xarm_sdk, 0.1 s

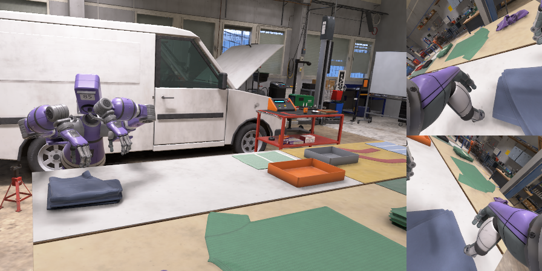R 706 -169 188, 0 0 -100, 85 53 0, 55, tips 15 12 125, 21 82 126, 4 82 126, -13 83 121. L 585 21 188, 0 0 -100, -85 -53 0, 55, tips 15 -12 124, 21 -82 126, 4 -82 125, -13 -82 122. Base. Camera 2067 -403 615, -84 50 -22, 50 86 5
right.set_servo_cartesian([705.9, -168.9, 187.8, 179.9, -0.1, 122.0])
right.set_gripper_position(486)
right.move_thumb(15.1, 12.0, 124.5)
right.move_index(21.0, 81.9, 125.6)
right.move_middle(3.8, 81.8, 125.6)
right.move_ring(-12.7, 82.5, 121.4)
left.set_servo_cartesian([584.8, 21.1, 188.1, -179.9, -0.1, -58.3])
left.set_gripper_position(488)
left.move_thumb(15.1, -11.8, 124.1)
left.move_index(20.7, -81.8, 125.6)
left.move_middle(3.7, -82.1, 125.2)
left.move_ring(-12.5, -82.4, 121.9)
base.move(0.0, 0.0, 0.0)

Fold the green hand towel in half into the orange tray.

right.set_servo_cartesian([706.2, -168.3, 187.6, 179.9, -0.1, 122.0])
right.set_gripper_position(487)
right.move_thumb(15.3, 11.8, 124.6)
right.move_index(20.9, 82.1, 125.6)
right.move_middle(4.6, 81.8, 125.6)
right.move_ring(-12.7, 82.9, 121.4)
left.set_servo_cartesian([585.1, 21.7, 187.8, -179.9, -0.1, -58.3])
left.set_gripper_position(487)
left.move_thumb(15.2, -11.5, 124.2)
left.move_index(20.8, -81.9, 125.6)
left.move_middle(3.7, -82.4, 125.1)
left.move_ring(-12.5, -82.2, 121.9)
base.move(14.4, 24.7, 2.3)
